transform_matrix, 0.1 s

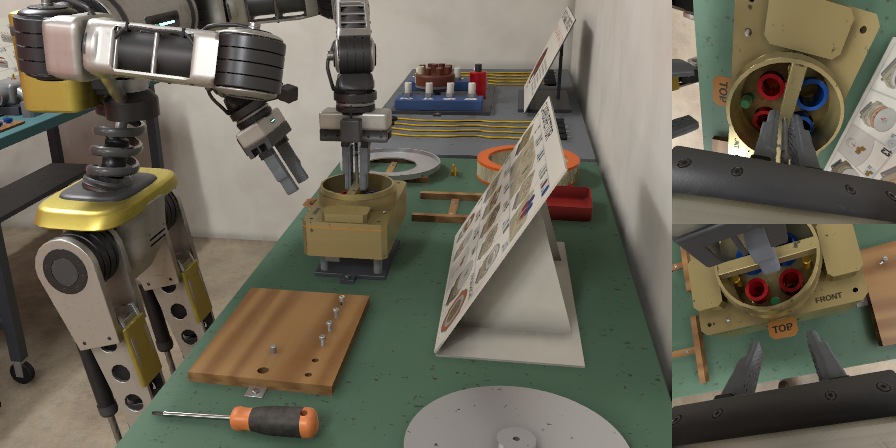R 318 11 140, 50 1 -86, 1 -100 -1, 52. L 426 9 143, 0 -4 -100, 100 1 0, 14. Base. Camera 693 -1163 529, -24 90 -36, 97 24 -4
right matrix: 0.864 0.009 0.504 0.318 0.001 -1.000 0.015 0.011 0.504 -0.012 -0.863 0.140; gripper: 0.052
left matrix: -0.009 1.000 -0.003 0.426 0.999 0.009 -0.039 0.009 -0.039 -0.003 -0.999 0.143; gripper: 0.014
base: 0.000 0.000 0.000

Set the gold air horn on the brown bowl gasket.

right matrix: 0.870 0.008 0.494 0.318 0.002 -1.000 0.013 0.002 0.494 -0.010 -0.870 0.138; gripper: 0.049
left matrix: -0.008 1.000 -0.001 0.426 0.999 0.008 -0.040 0.009 -0.039 -0.002 -0.999 0.143; gripper: 0.032
